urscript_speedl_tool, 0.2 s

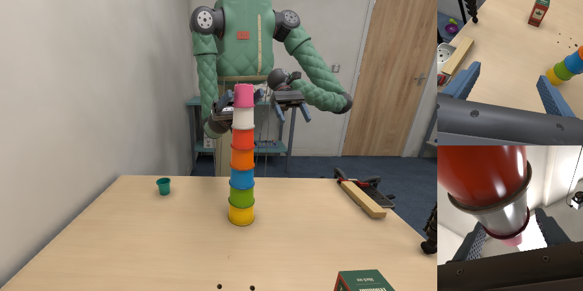R 62 56 499, 28 -51 -81, 94 1 33, 73. L 267 165 691, 12 61 -79, -99 0 -16, 86. Camera 426, -1 35 94, 100 2 0

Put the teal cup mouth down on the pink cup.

speedl(in_tool([-0.020, -0.001, -0.050, 0.00, 0.00, 0.00]), a=5) # right
rq_move(86) # right
speedl(in_tool([0.000, 0.000, 0.000, 0.00, 0.00, 0.00]), a=5) # left
rq_move(55) # left
